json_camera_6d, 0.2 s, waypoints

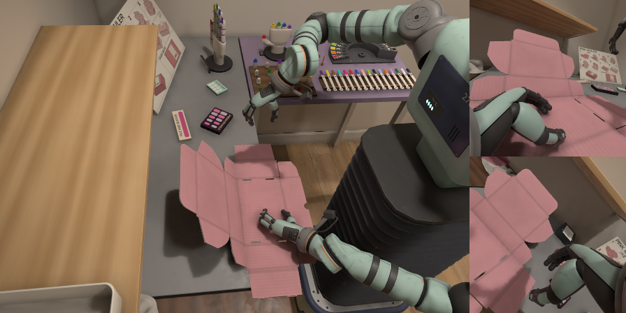R 77 -102 943, 5 62 78, -99 12 -3, 47, tips 13 10 105, 18 69 105, 4 69 105. L 113 159 940, -16 -31 94, 98 5 18, 40, tips 15 -14 105, 18 -67 105, 5 -67 105. Base. Camera 837, 5 -63 -77
{"right": {"position": [0.077, -0.102, 0.943], "rotation": [0.112, 0.774, -0.623, -0.992, 0.120, -0.030], "gripper": 0.047, "thumb": [0.013, 0.010, 0.105], "index": [0.018, 0.069, 0.105], "middle": [0.004, 0.069, 0.105]}, "left": {"position": [0.113, 0.159, 0.940], "rotation": [0.099, -0.950, -0.297, 0.982, 0.045, 0.182], "gripper": 0.040, "thumb": [0.015, -0.014, 0.105], "index": [0.018, -0.067, 0.105], "middle": [0.005, -0.067, 0.105]}, "base": [0.000, 0.000, 0.000]}

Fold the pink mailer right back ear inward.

{"right": {"position": [0.076, -0.102, 0.944], "rotation": [0.112, 0.775, -0.621, -0.992, 0.123, -0.027], "gripper": 0.046, "thumb": [0.013, 0.009, 0.105], "index": [0.018, 0.069, 0.105], "middle": [0.004, 0.069, 0.105]}, "left": {"position": [0.113, 0.162, 0.944], "rotation": [0.093, -0.949, -0.301, 0.984, 0.041, 0.173], "gripper": 0.041, "thumb": [0.013, -0.014, 0.104], "index": [0.017, -0.065, 0.105], "middle": [0.003, -0.066, 0.106]}, "base": [0.000, 0.000, 0.000]}
